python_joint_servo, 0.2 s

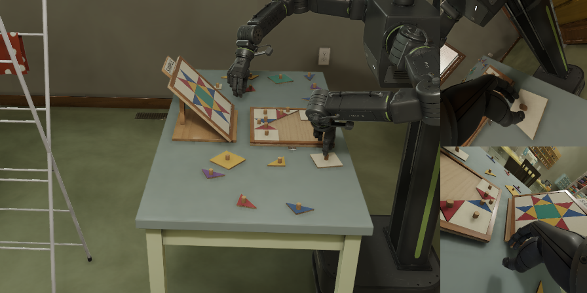R joints 92 40 -106 96 100 -38 -17, 535 -77 57, 0 0 -100, 40 92 0, 24, tips 13 21 105, 20 58 105, 5 58 105, -8 34 55, -18 33 50. L joints 103 92 -123 127 116 -67 -86, 286 289 40, 0 0 -100, 31 95 0, 25, tips 13 -21 104, 20 -58 105, 5 -58 105, -8 -34 55, -18 -33 50. Torso joints 650. Base. Camera 540 1665 797, 3 -88 -48, -100 -4 0
right.servo_j([1.597, 0.702, -1.857, 1.672, 1.751, -0.670, -0.296])
right.gripper.move(0.024)
right.move_thumb(0.013, 0.021, 0.105)
right.move_index(0.020, 0.058, 0.105)
right.move_middle(0.005, 0.058, 0.105)
right.move_ring(-0.008, 0.034, 0.055)
right.move_little(-0.018, 0.033, 0.050)
left.servo_j([1.793, 1.614, -2.139, 2.209, 2.026, -1.172, -1.493])
left.gripper.move(0.025)
left.move_thumb(0.013, -0.021, 0.104)
left.move_index(0.020, -0.058, 0.105)
left.move_middle(0.005, -0.058, 0.105)
left.move_ring(-0.008, -0.034, 0.055)
left.move_little(-0.018, -0.033, 0.050)
torso.move(0.650)
base.move(0.000, 0.000, 0.000)

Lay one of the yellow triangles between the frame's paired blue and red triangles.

right.servo_j([1.547, 0.660, -1.790, 1.405, 1.852, -0.722, -0.433])
right.gripper.move(0.025)
right.move_thumb(0.013, 0.020, 0.105)
right.move_little(-0.017, 0.033, 0.050)
left.servo_j([1.794, 1.615, -2.138, 2.209, 2.028, -1.174, -1.492])
left.move_thumb(0.013, -0.020, 0.104)
left.move_little(-0.017, -0.033, 0.050)
